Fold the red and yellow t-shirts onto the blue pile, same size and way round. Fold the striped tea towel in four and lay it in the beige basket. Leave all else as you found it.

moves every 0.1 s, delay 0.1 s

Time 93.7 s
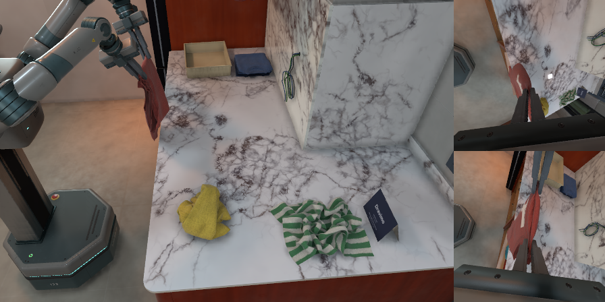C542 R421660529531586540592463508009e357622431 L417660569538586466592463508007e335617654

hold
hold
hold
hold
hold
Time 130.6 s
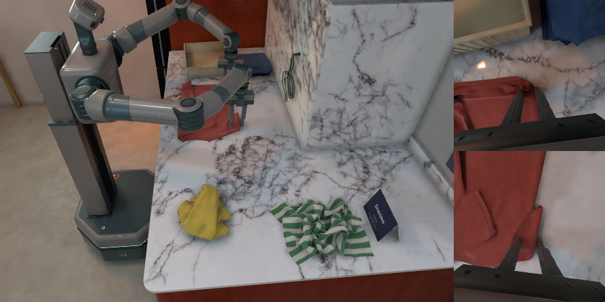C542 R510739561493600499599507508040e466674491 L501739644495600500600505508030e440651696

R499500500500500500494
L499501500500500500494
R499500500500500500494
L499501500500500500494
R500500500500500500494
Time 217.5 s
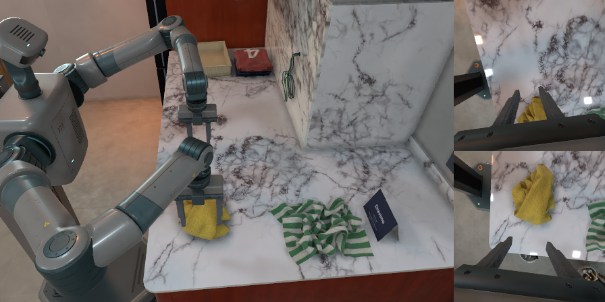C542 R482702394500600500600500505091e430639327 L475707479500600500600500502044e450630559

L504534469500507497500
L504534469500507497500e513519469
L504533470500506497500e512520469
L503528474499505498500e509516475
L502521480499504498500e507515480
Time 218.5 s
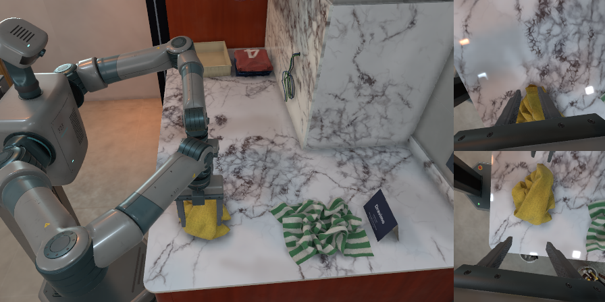C542 R482702394500600500600500506091e430639327 L478726462505600500599495490044e456640543

L499506500500500502494
L499514499500500503500
L499520499500500504500
L500521499500500505500
L500521499500500505500
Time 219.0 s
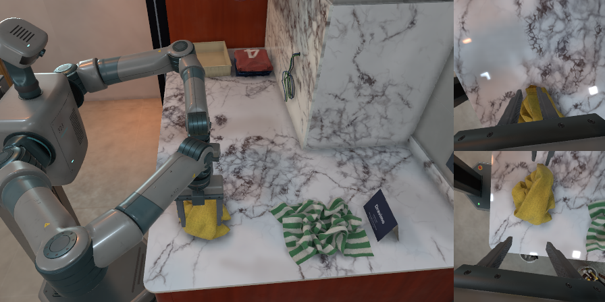C542 R482702394500600500600500505091e430639327 L479732461501600500599499490038e457645542

L499520499499500504500
L499514500499500503500
hold
hold
hold
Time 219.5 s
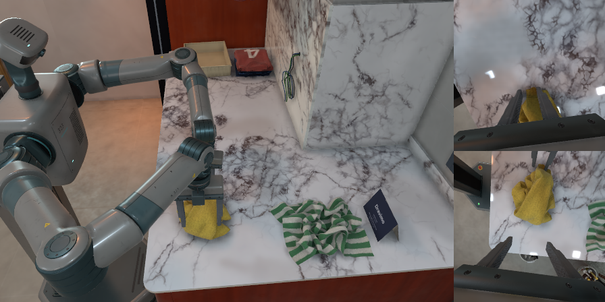C542 R482702394500600500600500505091e430639327 L479738461496600499599504489038e458650541

hold
L499499501500500500494
hold
L499499501500500500494
hold
L499499501500500499494
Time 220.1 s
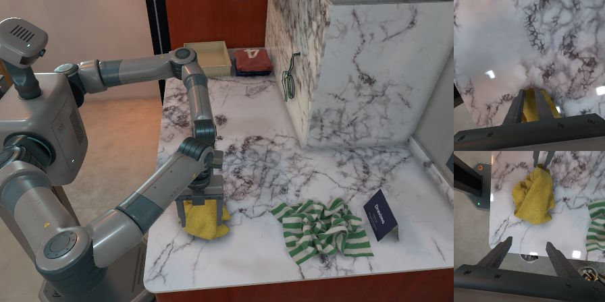C542 R482702394500600500600500505091e430639327 L479738461496600500599504489026e458650541

hold
L499499501500500500494
L499499501500500500500
L499499500500500500495
hold
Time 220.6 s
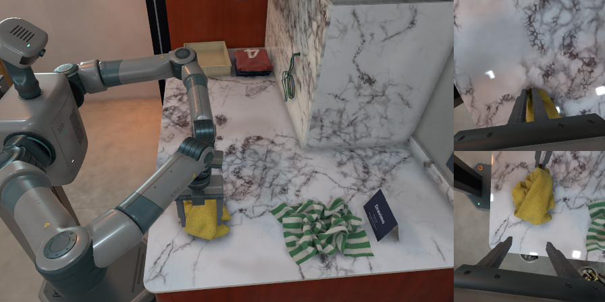C542 R482702394500600500600500505091e430639327 L479738461497600500599503489009e458650541

L499499501500500500497
L499499501
L499499501500500500497
hold
hold
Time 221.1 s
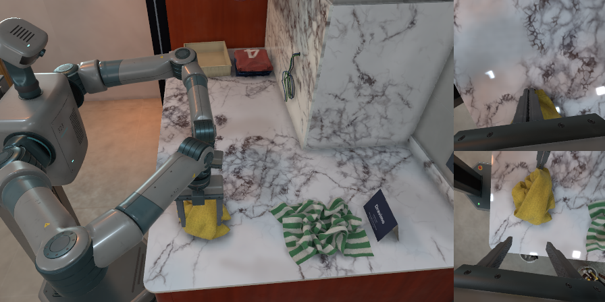C542 R482702394500600500600500505091e430639327 L479738461496600500599504489003e458650541

L499499501500500500504
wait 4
L499490501500500500490e499492500
L500480501
L501472501
L501472501
L500480501
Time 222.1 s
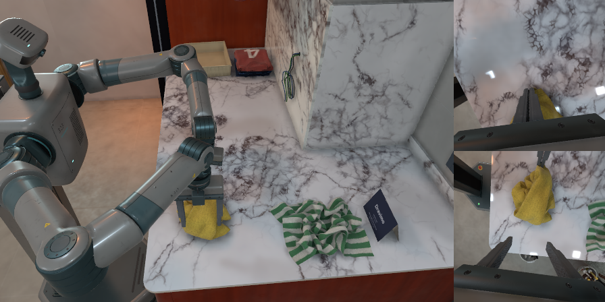C542 R482702394500600500600500505091e430639327 L479732461496600500599504489003e457645541

L500489501
L499496501
hold
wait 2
R499498501 L499498501
R499494501e502496501 L499495501e500496499
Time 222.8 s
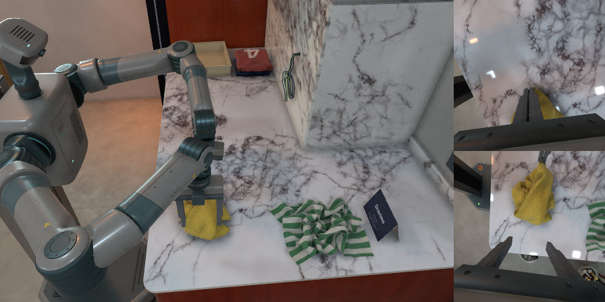C542 R482702394500600500600500505091e430639327 L480728461496600500599504489003e457644541

R499488501e502490501 L499489501e500490499
R498482501e502483501 L499482501e500484499
R498476501e502478501 L498476501e500479500
R498470501e502474501 L498470501e500474500
R499465501e502470502 L499465501e500471500
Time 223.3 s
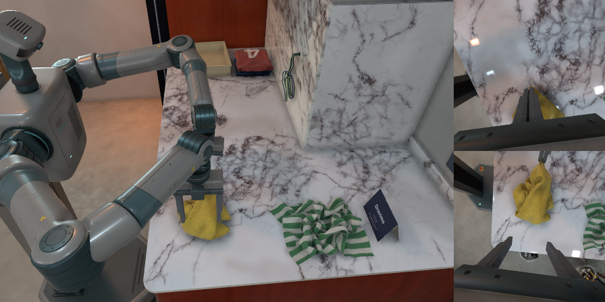C542 R482695394500600500600500506091e430632327 L479720461496600500599504489003e457636541

R499465501e502470502 L499465501e500471499
R499468501e502471502 L499468501e500472499
R499471501e502473502 L499472501e500474499
R499472501e502475502 L499472501e500475499
R499475501e502477501 L499475501e500478499
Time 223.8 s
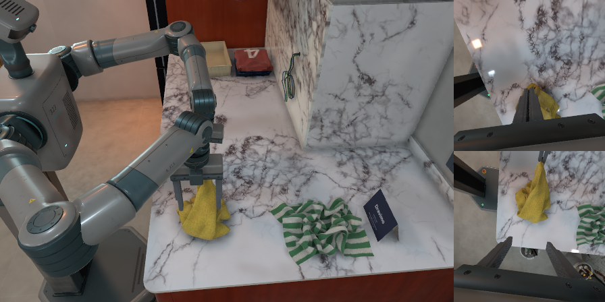C542 R482681394500600500600500505091e430619327 L479707461496600500599504489003e457623541

R498474501e502477501 L499474501e501478499
R498474501e502475501 L499474501e501477499
R499471501e502473501 L499471501e500474499
R499471501e502473502 L499471501e500474499
R499473501e502475502 L499474501e500476499
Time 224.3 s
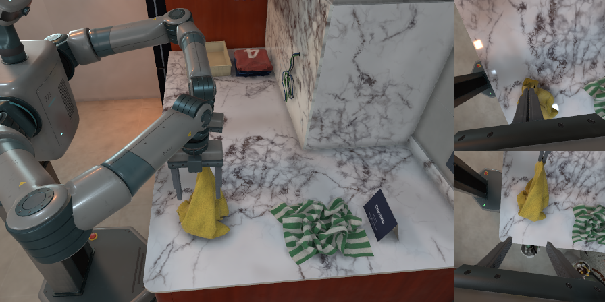C542 R482670394500600500600500505091e430608327 L480695461496600500599504489003e457612541

R498475501e502477502 L499475501e500478499
R499477501e502479501 L499478501e501480499
R499474501e502476501 L499474501e501477499
R499472501e502474501 L498473501e501475499
R498472502e502473502 L498472501e500474499
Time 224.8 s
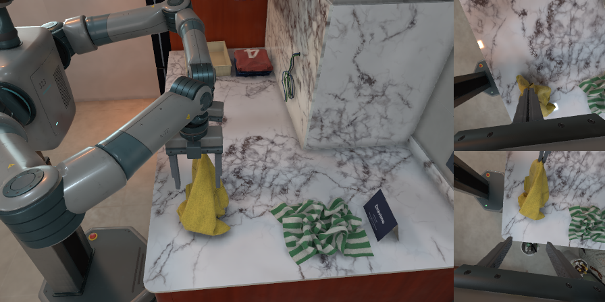C542 R482659394500600500600500505091e430597327 L480685461496600500599504489003e457601541

R498476502e502477502 L498476501e501478499
R498482501e502480501 L499481501e501482499
R499488501e502487501 L499488501e501489499
hold
hold
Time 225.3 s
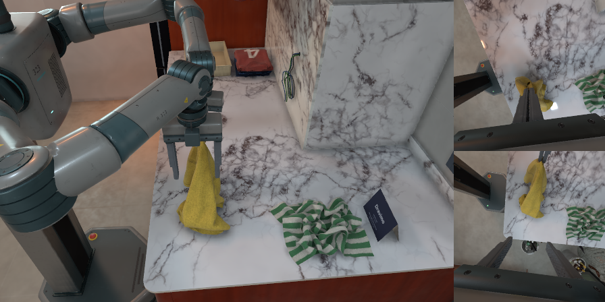C542 R482653394500600500600500505091e430589327 L480678461496600500599504489003e457594541

hold
hold
hold
hold
R498499503503501500470 L500490503497500499500
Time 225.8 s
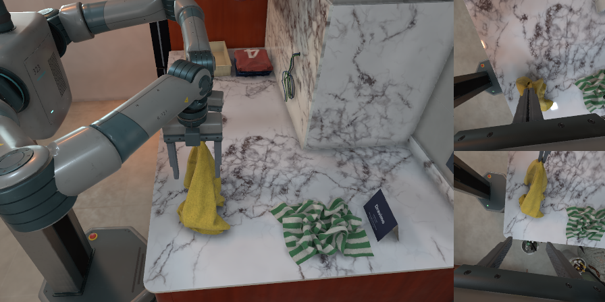C542 R482653394500600500600500505091e430589327 L480678461496600500599504489003e457594541

R498500505506502499500 L503480506494499498500
R498501509510503498500 L506465509491498498500
R498501511513504498500 L508455512488497498500
R498502513515504498500 L509448513486496498500e487485540
R498502513516504498500 L510446514485496498500e486487540
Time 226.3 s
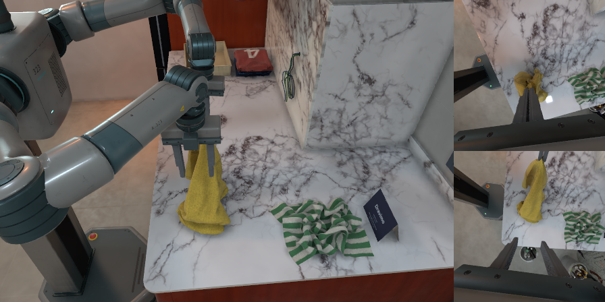C542 R482653397502599514600498501061e426593323 L483664464499599487600500492003e454589553

R498503513517504498500 L510445514485496498500e485487538
R498502512517505498500 L510446514485496498500
R498502512517505498500 L510446514485496497500
R498502513517505498500 L510446514485496497500
R498503513516505497500 L510446514485496497500
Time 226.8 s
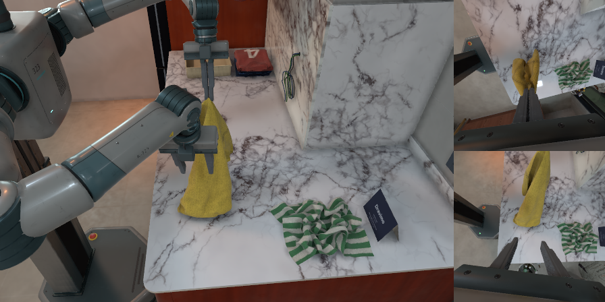C542 R481655402506592538600496493061e418600316 L487641470505594465600495499003e446585570

R498502513516505497500 L510446514485496498500e485495526
R498502512516505497500 L510446514485496498500e485494524
R498503512517504498500 L510445514486496497500
R497502513517504498500 L510445514486496497500
R498503513517504498500 L510446514485496497500
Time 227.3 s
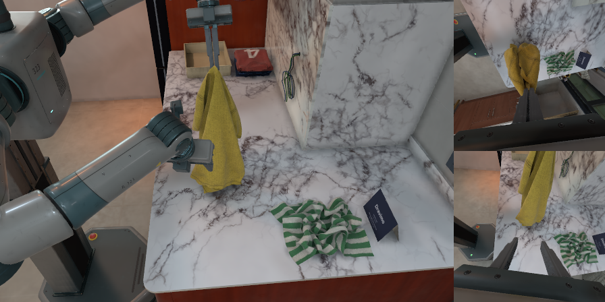C542 R481657407512580558599496486061e410606311 L492618476511584447599491507003e439582581

R498503513517505498500 L510447514485496497500
R498503513517505498500 L509447514485496497500e489500516
R498502513517505498500 L510446514485496497500e490498513
R498502513516505497500 L509446514485496498500e490498512
R498502513516504497500 L510446514485496498500e492499510
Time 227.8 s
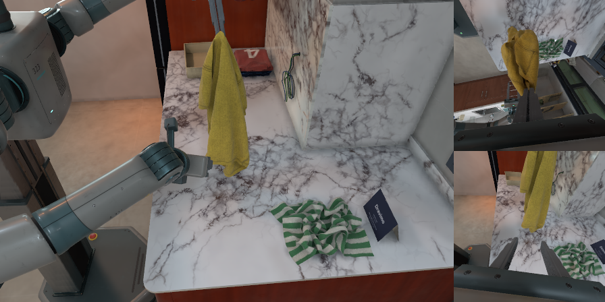C542 R481658413519563575597498478061e403612307 L497595481517570431598490514003e434581588

R498502512516504498500 L509447514485496497500e494499508
R498502510514504498500 L508454511487496497500
R498502508511503499500 L506465509490497498500
R498500505507502499500 L503479506
hold
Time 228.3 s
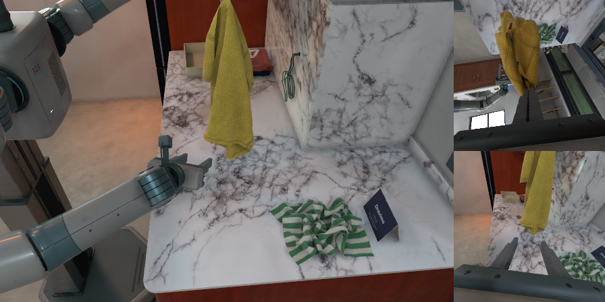C542 R480660416524548584596500473061e399617306 L501578485523557421597490521003e432581590

R499499501
hold
hold
hold
hold
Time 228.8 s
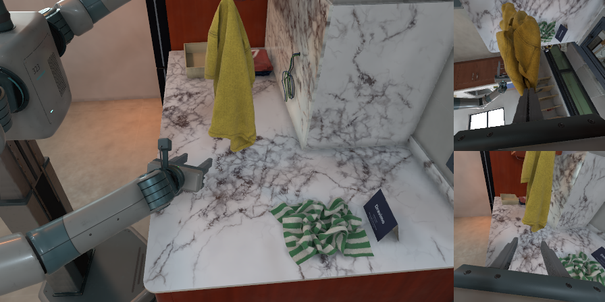C542 R480660416524547585596500472061e398617305 L501577485523557421597490521003e432581590

hold
R498499502
L497499502
hold
hold
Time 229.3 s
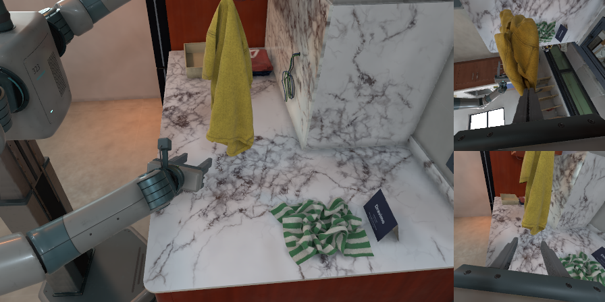C542 R480660417524547585596500472061e398617305 L501577486523557421597490521003e432581591

hold
hold
hold
hold
hold
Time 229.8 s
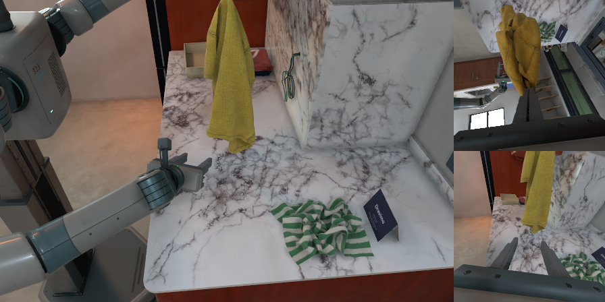C542 R480660417524547585596500472061e398617305 L501577486523557421597490521003e432581591

hold
hold
hold
hold
hold
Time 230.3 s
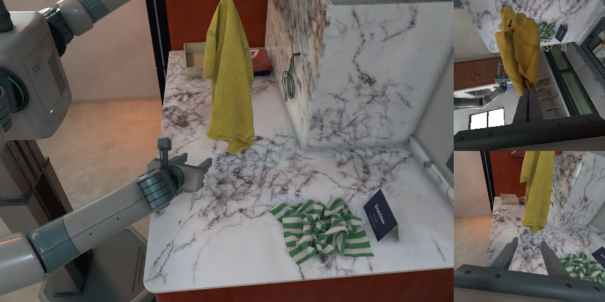C542 R480660417524547585596500472061e398617305 L501577486523557421597490521003e432581591

hold
hold
hold
hold
hold
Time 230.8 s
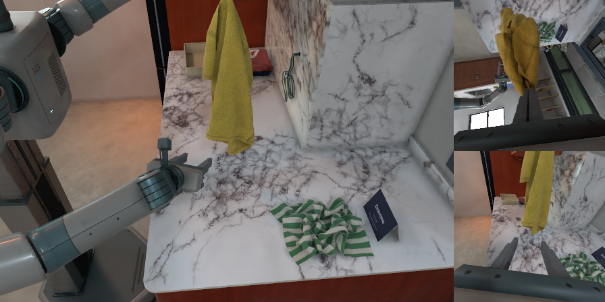C542 R480660417524547585596500472061e398617305 L501577486523557421597490521003e432581591

hold
hold
hold
hold
hold
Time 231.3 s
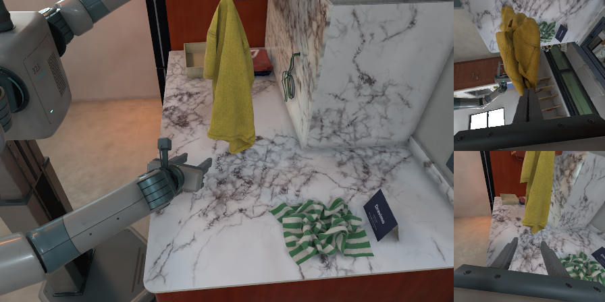C542 R480660417524547585596500472061e398617305 L501577486523557421597490521003e432581591

hold
hold
hold
hold
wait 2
R498494505500501499510 L499502501499497499500
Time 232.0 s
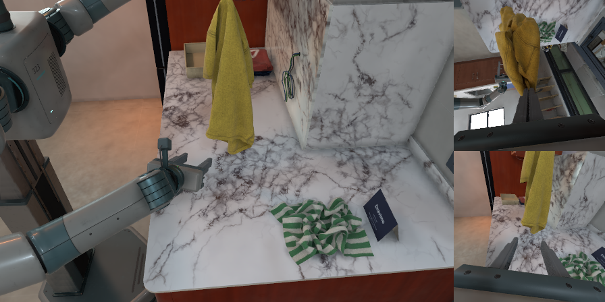C542 R480660417524547585596500472061e398617305 L501577486523557421597490521003e432581591

R498488509501502499500 L499505501499493499500
R498480515502503499500 L500511501500488500500
R498474519502503499500 L499514502500484500500
R499471522503503499500e511490504 L499516502500482500500e486493512
R499470522503503499500 L499517501500481500500e486491511
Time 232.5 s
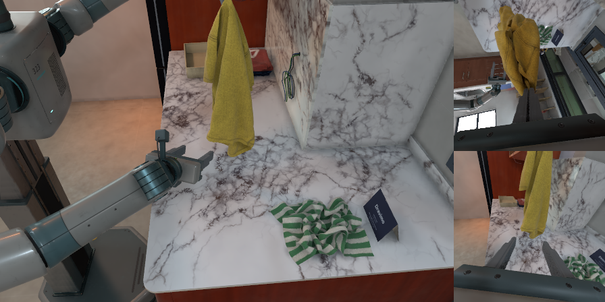C542 R480653422528545585595500469071e400615306 L501582486534557425593490535003e427580595

R499470522503504498500 L500517501500482500500e488489508
R499469522503504498500 L500517501500482500500
R498470523503504498500 L500517501500482499500
R498470523503504499500 L500517501500481499500
R498470523503504499500 L500517501500481500500
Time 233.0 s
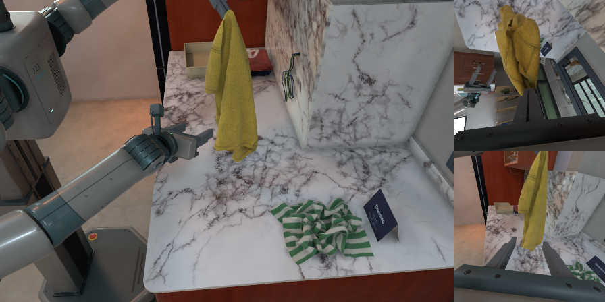C542 R480641431533541585593499464071e404609308 L502589486554556437580489559003e423575598

R499469523503504499500 L499517501500481500500
R499469523503504498500 L500517501500481500500
R499470522503504498500 L500518501500481500500e507489487
R498470523504503498500 L500517501500481500500
R498470523504503499500 L500517501500481500500
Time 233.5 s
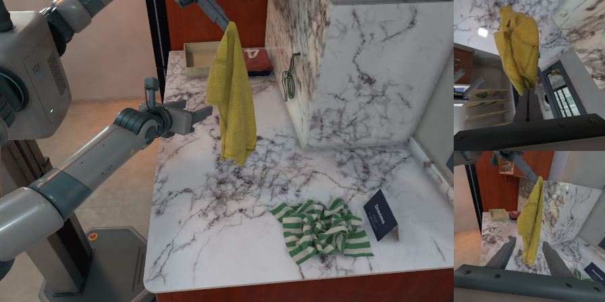C542 R480628440539536585591499458071e410603311 L502597486569557455561489579003e424570594

R498470523503504499500 L500517500500481500500
R498470522503504499500e518486513 L500517500500481500500
R499474519503504499500e516490511 L500514501500484499500
R498480515 L499510501500488499500
R498488510 L499505501500493500500
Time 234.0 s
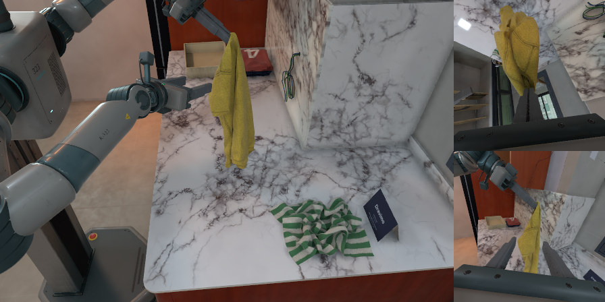C542 R480616449544532584588500453071e416598315 L503605486578556474538489592003e430568585

R498494505 L498502501500496500500
hold
hold
hold
hold
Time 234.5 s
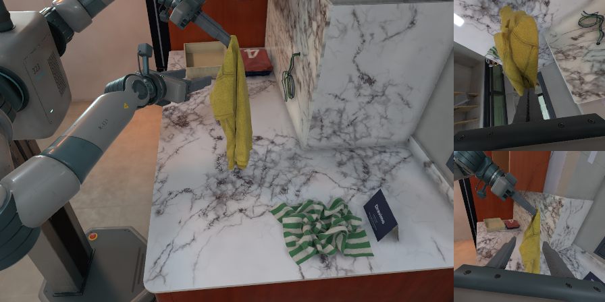C542 R480614451545531584588500453071e417598316 L503606486580556478533489594003e431567584

hold
hold
R498500501
hold
hold
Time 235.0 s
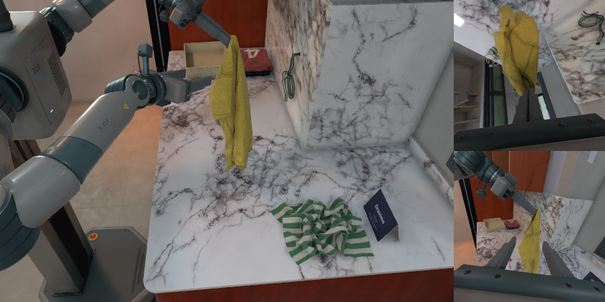C542 R480615451545531584588500453071e417598316 L503606486580556478533489594003e431567584

hold
hold
hold
hold
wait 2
R502501505500500499497
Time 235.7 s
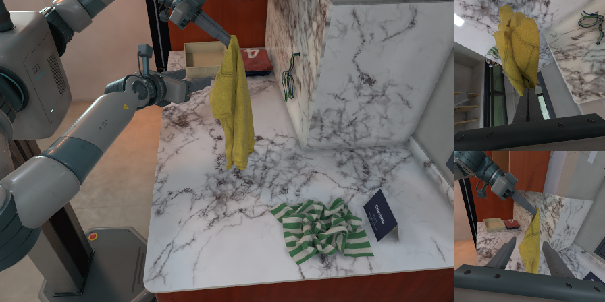C542 R480615450545531584588500453071e417598316 L503606486580556478533489594003e431567584

R506503510
R512506517
R516508522500500500500
R519509525
R519509526
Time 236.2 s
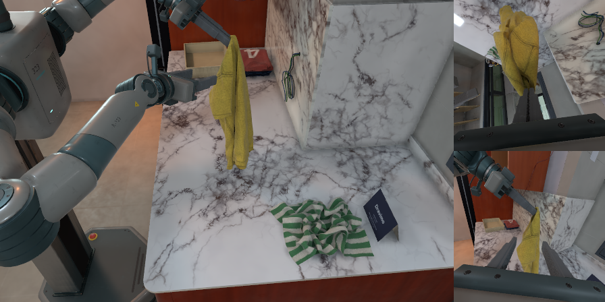C542 R486618457544531584588500453068e425600321 L503606486580556478533489594003e431567584

R518509526
R517509526
R516509527
R515509527
R515509528
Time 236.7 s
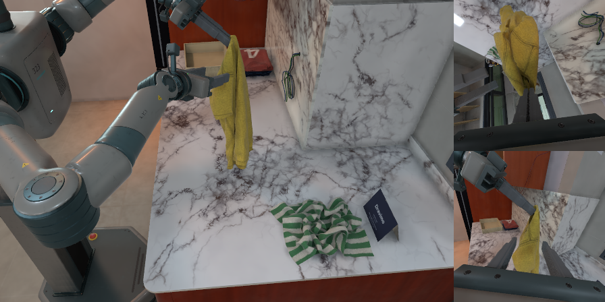C542 R493622468544531584588500453068e437604331 L503606486580556478533489594003e431567584

R515509527e523510525
R511508524e520507524
R508506519
R503503512
hold
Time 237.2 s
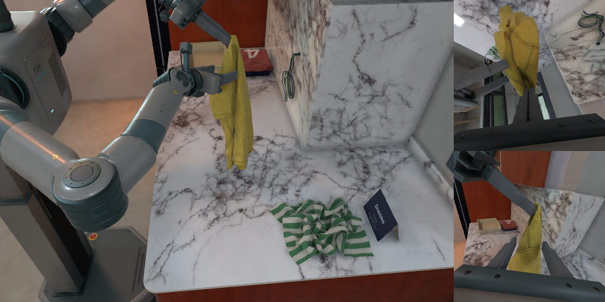C542 R499626478545531584588500453068e444607340 L503606486580556478533489594003e431567584

hold
hold
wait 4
R499498499
hold
hold
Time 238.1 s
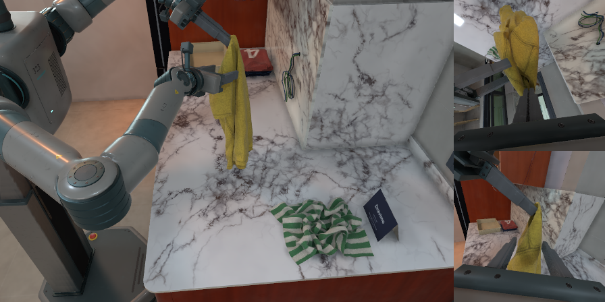C542 R499625478545531584588500453068e444607340 L503606486580556478533489594003e431567584

hold
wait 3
R498499501500500500494
hold
R498499501500500500494
R498499500500500500494
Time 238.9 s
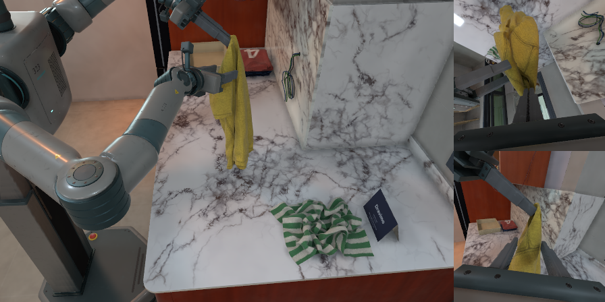C542 R499625478545531584588500453058e444607340 L503606486580556478533489594003e431567584

R498499500500500500494
R498499500500500500494
R498499501500500500494
R499499501500500500494
R499499501500500500494
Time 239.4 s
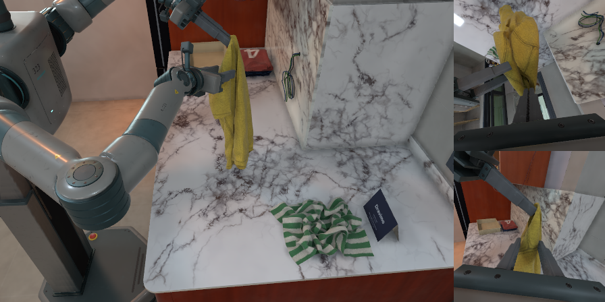C542 R499625478545531584588500453043e444607340 L503606486580556478533489594003e431567584

R499499500500500500494
R498499500500500500494
R498499500500500500494
R498499500500500500494
R498499500500500500494
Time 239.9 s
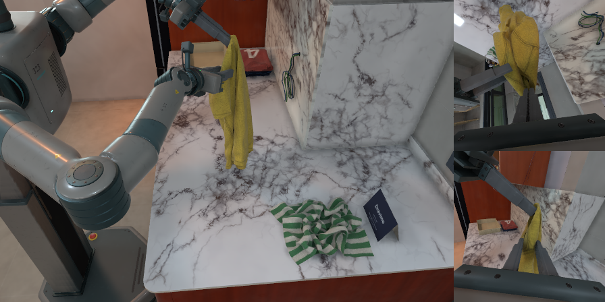C542 R499625478545531584588500453028e444607340 L503606486580556478533489594003e431567584

R498499501500500499494
R498500501500500499494
R499500501500500500494
R499499500500500500494
R499499500500500500494
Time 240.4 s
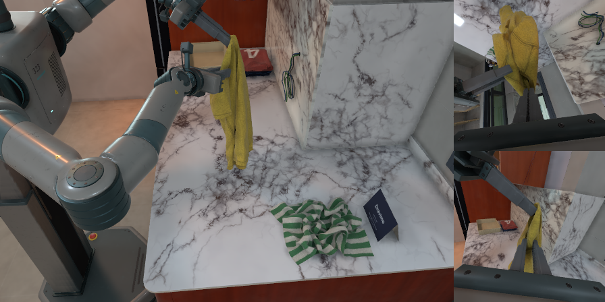C542 R499625478545531584588500453014e444608340 L503606486580556478533489594003e431567584

R498499500500500500495
R498499500500500500497
R498499501500500500497
hold
hold
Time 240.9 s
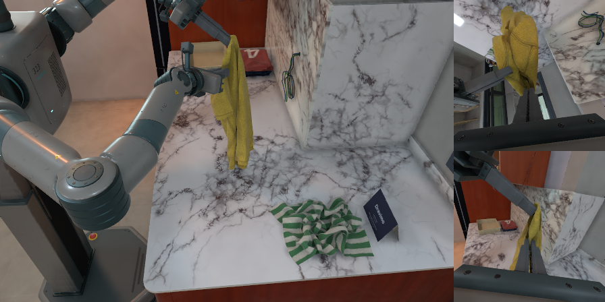C542 R499625478545531584588500453004e444608340 L503606486580556478533489594003e431567584

R498499500500500500497
hold
hold
R498499500500500500504
hold
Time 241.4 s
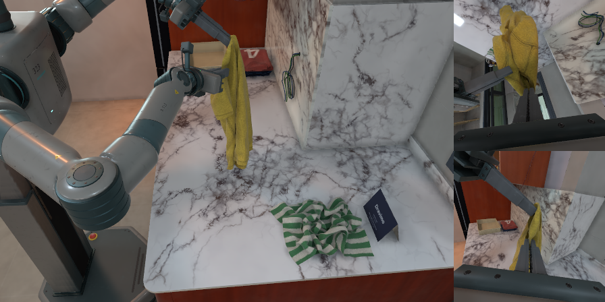C542 R499625478545531584588500453004e444608340 L503606486580556478533489594003e431567584

R499499501
hold
hold
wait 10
R498496499499499500490 L494495506499502499540
R498492498498498500500 L489491512498505499540
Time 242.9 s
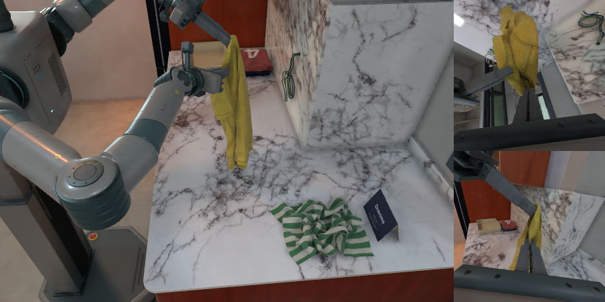C542 R499625478545531584588500453004e444607340 L503606486580556478533489594004e431568584

R497486497497497501500 L482488521497508498540
R496481497496496501500 L477487528496510498525e467513544
R496476498495496502500 L476489532495511497500e461519549
R497473498495495502500 L477492533495512497500e458523549
R496470499494494502500 L479499535495512497500
